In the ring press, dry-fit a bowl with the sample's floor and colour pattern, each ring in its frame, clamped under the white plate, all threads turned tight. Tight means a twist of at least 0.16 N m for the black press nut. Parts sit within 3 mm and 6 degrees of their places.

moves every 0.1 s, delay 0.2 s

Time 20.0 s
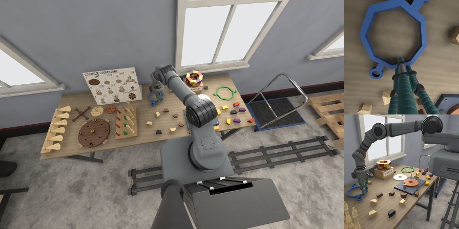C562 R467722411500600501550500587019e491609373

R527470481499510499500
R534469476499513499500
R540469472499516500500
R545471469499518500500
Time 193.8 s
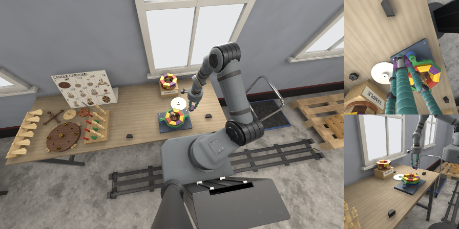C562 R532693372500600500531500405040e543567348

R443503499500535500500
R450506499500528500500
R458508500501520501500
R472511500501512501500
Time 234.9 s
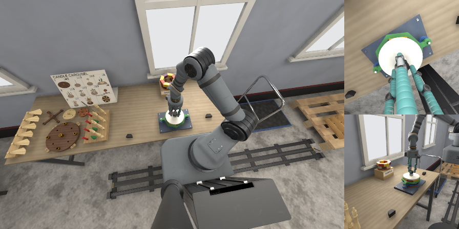C562 R501693358500600500588500548047e520567339

R500500500499444500500
R500500500500444500500
R500499500500445501500e500499500
R500500500500445500500
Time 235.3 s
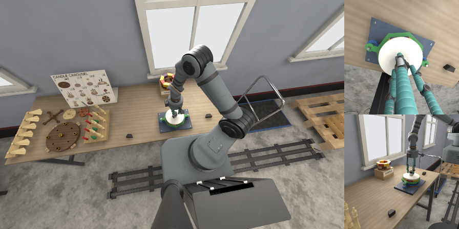C562 R501693358500600500522500597047e519566341

R500500500500444500500
R500500500500444500500
R500500501500444500500
R500500500500444500500
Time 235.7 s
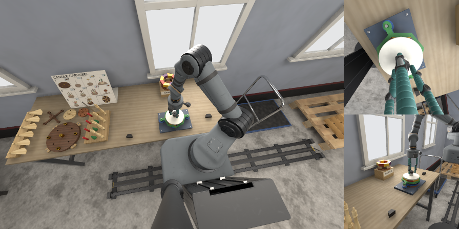C562 R501694358500600500442500582047e518566342

R500500500500449500486e501499501
R500500500500476500500
R501500500500507500500
R500500500500533500500
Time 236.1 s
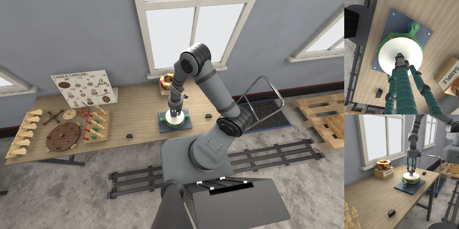C562 R501694358500600500402500520044e517565343

R501500500500549500500
R501500500500555500500
R501500500500557499500
R501500500500557499500
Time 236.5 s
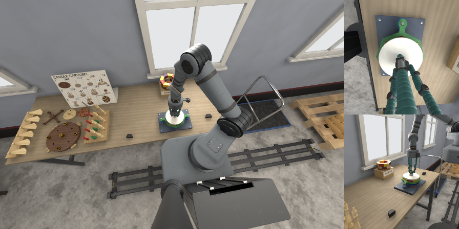C562 R501694358499600500425499566038e518565342

R501500500500556500500
R501500500500556500500
R501500500500556500500
R501500500500556500500e506504493
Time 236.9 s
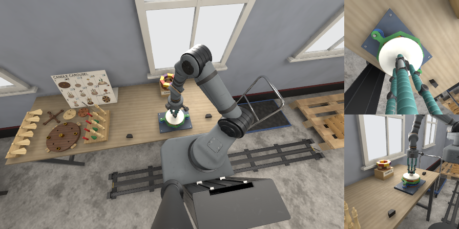C562 R501694358500600500501500600038e518566342

R501500500500556500500
R501500500500556500500
R501500500500556500500
R501500500500557500500e504504496
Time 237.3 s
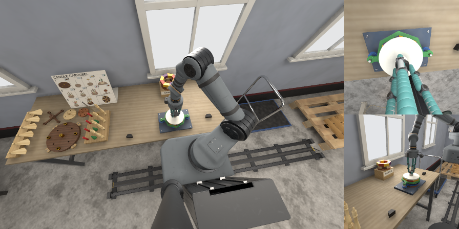C562 R501694358500600500575500566038e519567340

R501500500500557500500
R501501500500556500500
R501501500500556499500
R501501500500556499500
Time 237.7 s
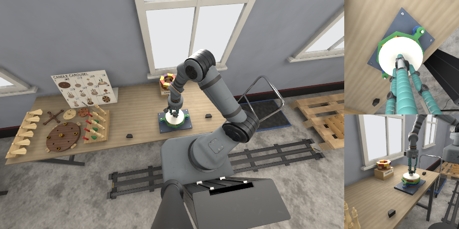C562 R501694358500600500600500497038e521568338

R501501500500556500500e504505496
R501501500500556500500
R501501500500556500500
R501501500500556500500
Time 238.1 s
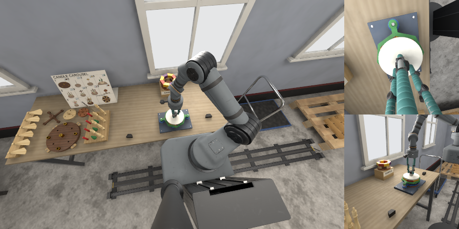C562 R501693358500600500556500417038e522569337

R501501500500556499500e503504495
R501501500499556499500
R501501500500552500500
R501501500500532500500
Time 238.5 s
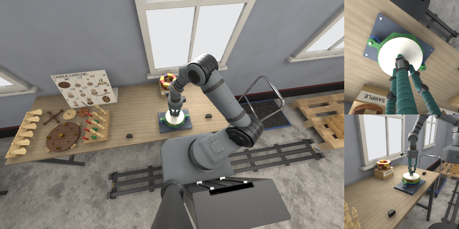C562 R501693358500600500475500403038e524570335

R501501500500511500500
R501501500500502500500
hold
R500501500500498500510
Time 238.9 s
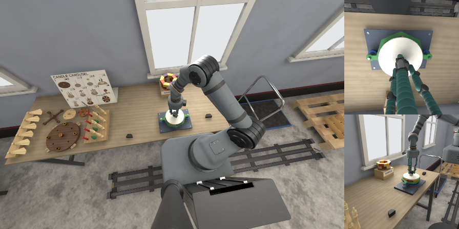C562 R501693358500600500439500420038e524570334

R500501500500491500509
R500500500500481500500
R499499500500466500500
R499500500500452500500
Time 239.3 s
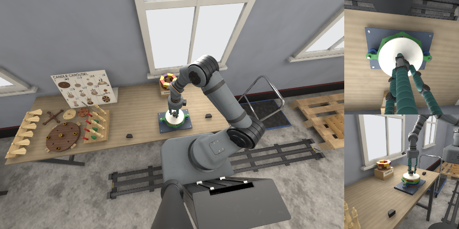C562 R501693358500600500447500415048e524571334

R499500501500445500500e497499503
R500500501500444500500
R500500500500444500500
R500500500500444500500
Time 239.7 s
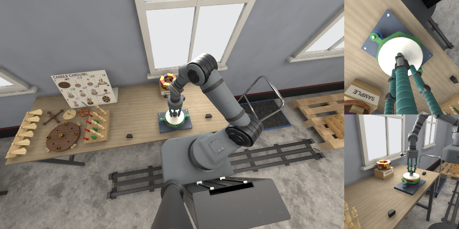C562 R501694358500600500516500401047e523570336

R500500500500444500500
R500500500500444501500
R500500500499444500500e499499502
R500500500500444500500
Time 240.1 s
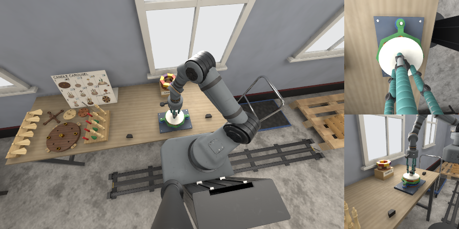C562 R501694358500600500578500438047e521569338

R500500500500444500500
R500500500500445500500
R500500500500445500500
R500500500500444500500
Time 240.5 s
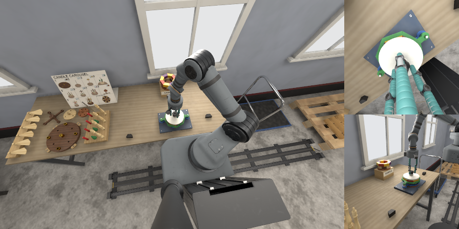C562 R501694358500600500596500528047e520568339

R500499500500444500500
R500500500499444500500
R500500500499444500500e500500501
R500500500500444500500
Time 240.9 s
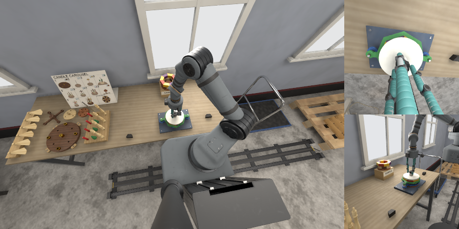C562 R501694358500600500543500590047e519567341

R501500499500444500500
R500500500500444500500
R499500501500444500500
R500500500500444500500
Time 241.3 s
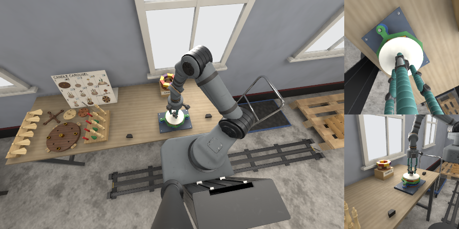C562 R501694358500600500461500592047e518566342

R500500500500445500500
R500500500500450500486
R500500500500476500500
R500500500500507500500
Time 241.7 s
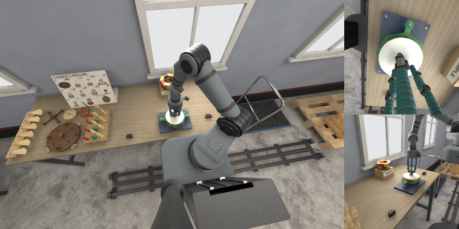C562 R501694358500600500406500533047e517566343

R500500500500533500500
R500500500500548500500
R500500500500555500500
R500500500500556500500
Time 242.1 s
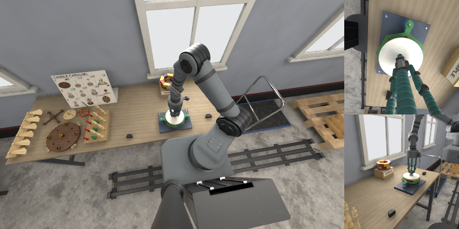C562 R501694358500600500414500551040e516565343

R500500500500556499500
R500500500500556499500
R500500500500556500500
R500500500500556500500
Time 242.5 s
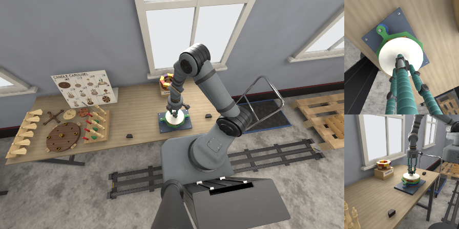C562 R501694358500600500480500598039e517565343

R500500500500556499500
R500500500500556499500
R500500500500556499500
R500500500500556499500
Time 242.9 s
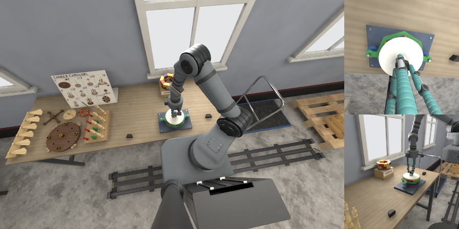C562 R501694358500600500552500586039e517566343

R500500500500555499500
R500500500500556500500
R500500500500556500500
R500500500500556499500
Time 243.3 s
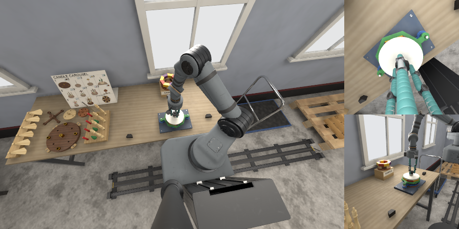C562 R501694358500600500600500508039e517566342

R500500500500556500500
R500500500500556500500e517513481
R500500500500556499500
R500500500501556500500
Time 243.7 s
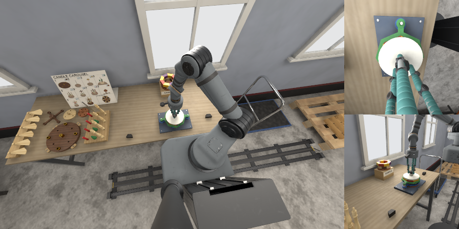C562 R501694357500600500572500431039e518566341

R500501500500556500500
R500501500500556500500
R500501500500555500500e505504494
R500501500500552499500
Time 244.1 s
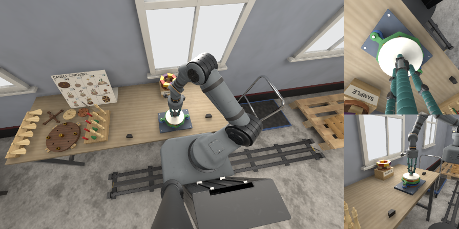C562 R501694358500600500496500400039e523570336

R500500500500533499500
hold
hold
hold
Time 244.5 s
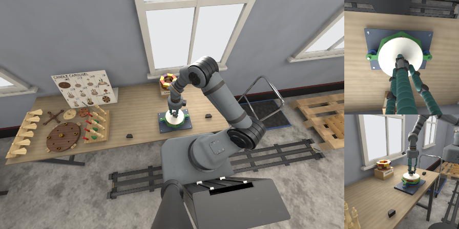C562 R501694358500600500441500419039e524572335

R500500500500492500510
R500500500500481500508
R500500500500464500500
R500500500500449500500
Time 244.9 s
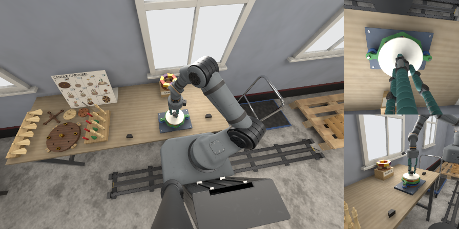C562 R501694358500600500444500417041e524571334

R500500500500442500500
R500500500500441500500
R500500500500441500500
R500500500500441500500e497499503
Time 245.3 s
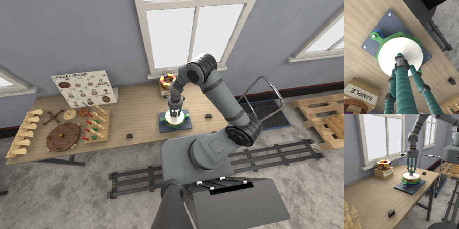C562 R501694358500600500520500402047e523570336

R500500500500441500500
R500500500500442500500
R500500500500442500500
R500500500500441500500
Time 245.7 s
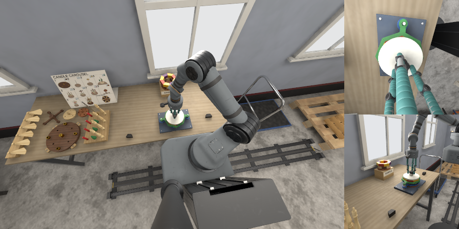C562 R501694358500600500589500454047e521568338

R500500500499441500500e498498503
R500500500499441500500
R501500500500441500500
R500500500500441500500
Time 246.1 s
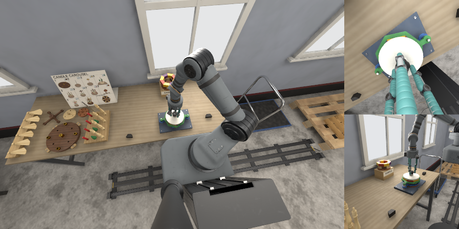C562 R501694358500600500596500530047e520567339

R500500500500442500500
R500500500500442500500e498499501
R500500500500441500500
R500500500500441500500
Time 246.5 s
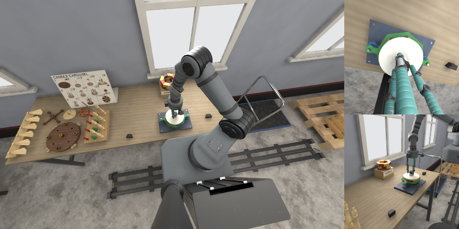C562 R501694358500600500527500596047e518567341

R500500500500441500500
R500500500499441500500e499499502
R500500500499441500500
R501500500500441500500
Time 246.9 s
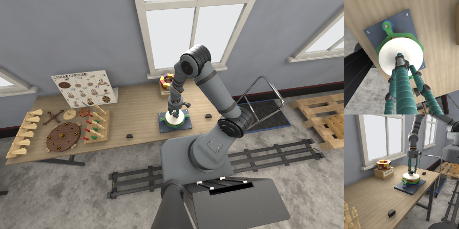C562 R501694358500600500442500581047e517566342

R500500501500441500500
R499500500500447500485
R499500500500474500500
R500500500500506500500
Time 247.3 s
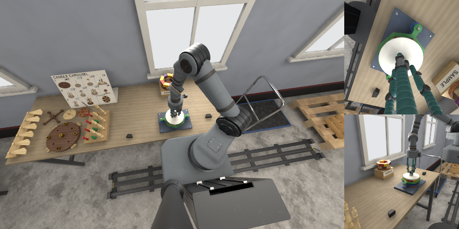C562 R501694358500600500400500507047e516565343

R501500500500534500500
R500500500501552500500e504501497
R500500500500558500500
R500500500500559500500
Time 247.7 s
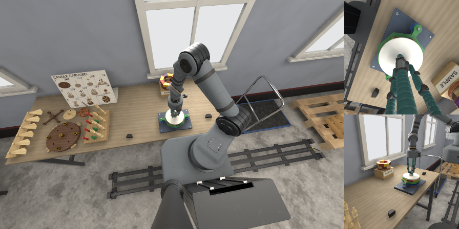C562 R501694358500600500404500526038e516565344

R500500500500559499500
R500500500500559500500
R500500500500559500500
R500500500500559499500
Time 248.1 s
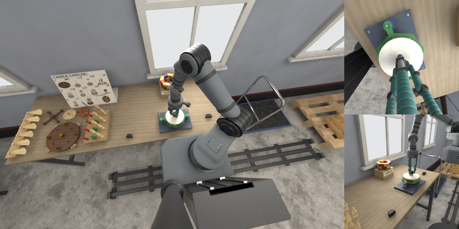C562 R501694358500600500460500592038e517565343

R500500500500559499500
R500500500500559499500
R500500500500559500500
R500500500500559500500
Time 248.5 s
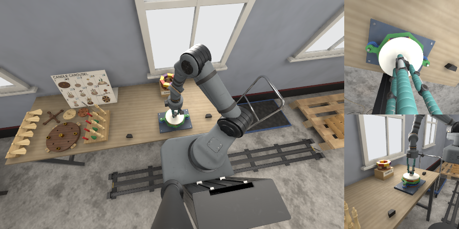C562 R501694358500600500546500589038e517566342

R500500500500558499500
R500500500500559500500
R500500500500559500500
R500500500500559500500
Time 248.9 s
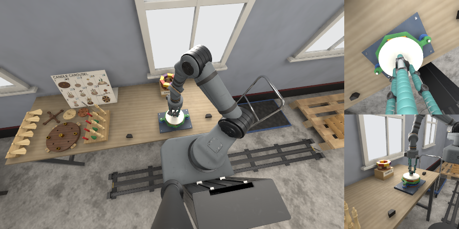C562 R501694358500600500598500521038e518566342

R500500500500559500500
R500500500500559500500e513511485
R500501500500559500500
R500500500500556500500
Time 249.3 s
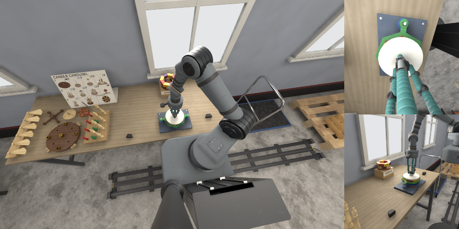C562 R501694358500600500578500437038e519566341

R500500500500544500500
R500500500500531500500
R500500500500525500500
R500501500500524500500
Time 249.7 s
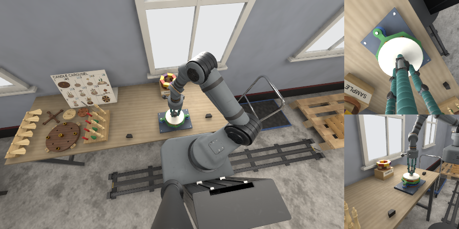C562 R501693358500600500515500401038e523569336

R500501500500525500500e502503497
R500501500500523500500
R500501500500514500500
hold
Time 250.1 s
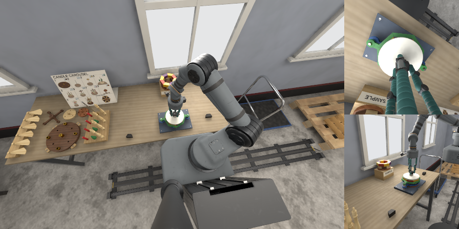C562 R501694358500600500479500402038e523570336

R500500500500502500500
hold
hold
R500501500500501500516
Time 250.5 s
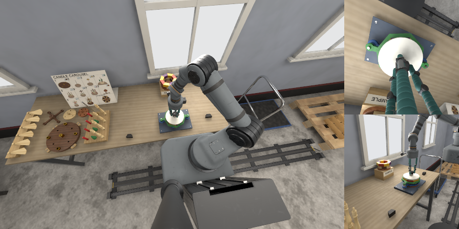C562 R501694358500600500471500404038e523571335

hold
hold
hold
hold
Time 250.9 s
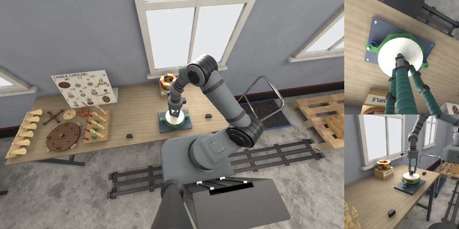C562 R501694358500600500470500404047e523571335

hold
R500498500500500500526
R500491500
R500481499
R500467497
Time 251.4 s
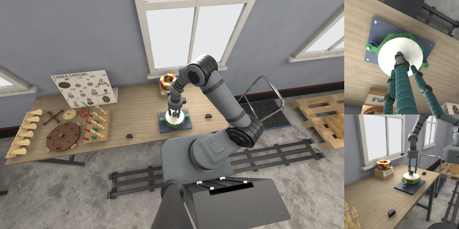C562 R501694358500600500470500405055e523571335

R500457494
R501455489
R502458485
R502468488499499499500
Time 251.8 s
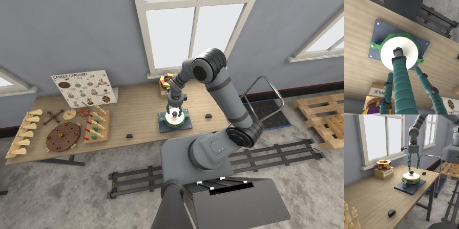C562 R501683357499600501470500405080e527561330

R501478493
R500489498
hold
hold
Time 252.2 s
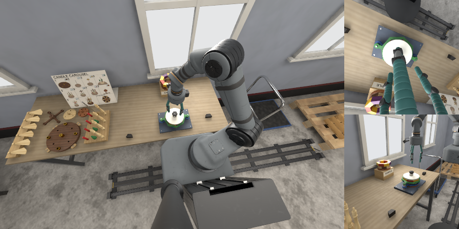C562 R502666352500600501471500404080e532551324

hold
hold
hold
hold
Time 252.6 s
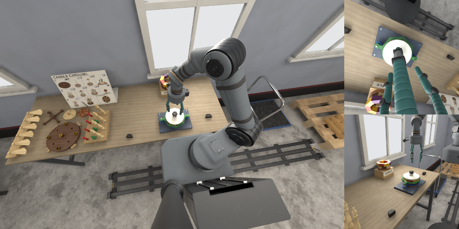C562 R502665352500600500471500404080e533550323

hold
hold
hold
hold
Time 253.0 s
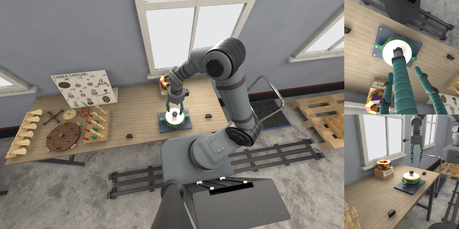C562 R502666352500600500471500404080e533550323

hold
hold
hold
hold
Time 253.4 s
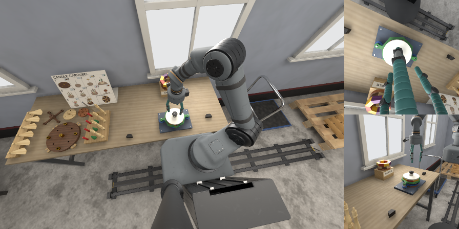C562 R502666352500600500471500404080e533550323

done
